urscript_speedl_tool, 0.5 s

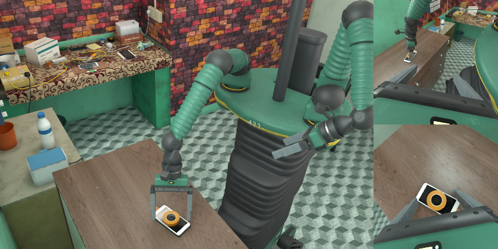R -26 949 782, 0 91 -41, -100 1 1, 108. L 337 719 883, -69 67 27, 52 20 83, 110. Base. Camera 1212, 2 58 81, 100 -3 0

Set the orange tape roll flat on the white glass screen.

speedl(in_tool([-0.002, -0.028, -0.146, -0.01, -0.02, 0.00]), a=5) # right
rq_move(4) # right
speedl(in_tool([0.000, 0.000, 0.000, 0.00, 0.00, 0.00]), a=5) # left
rq_move(0) # left
set_base([0.000, 0.000, 0.000])
